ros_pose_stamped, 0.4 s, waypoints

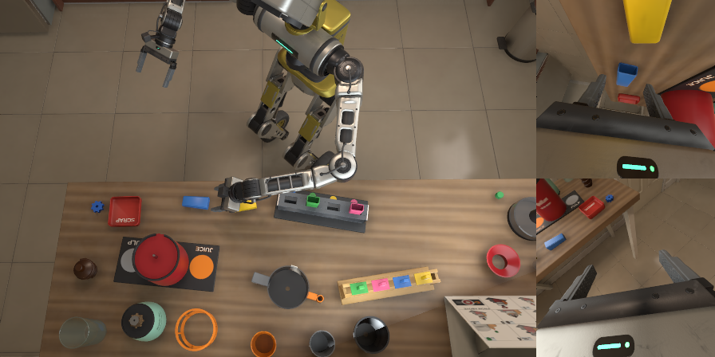R 453 -326 991, 77 16 -62, 21 -98 0, 110. L 593 138 870, 39 -51 -77, 79 62 0, 66. Base. Camera 758 581 2288, -23 -24 -94, -70 71 -1
right_pose: {position: {x: 0.4531, y: -0.3258, z: 0.9913}, orientation: {x: -0.894, y: -0.095, z: -0.436, w: 0.045}}
right_gripper: {position: 0.1100}
left_pose: {position: {x: 0.5929, y: 0.1381, z: 0.8697}, orientation: {x: 0.411, y: 0.845, z: -0.150, w: 0.307}}
left_gripper: {position: 0.0664}
base: {forward: 0.0000, left: 0.0000, turn_left: 0.000}

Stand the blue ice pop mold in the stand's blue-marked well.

right_pose: {position: {x: 0.4529, y: -0.3260, z: 0.9913}, orientation: {x: -0.894, y: -0.095, z: -0.436, w: 0.045}}
left_pose: {position: {x: 0.6322, y: 0.0951, z: 0.8193}, orientation: {x: 0.412, y: 0.845, z: -0.149, w: 0.307}}
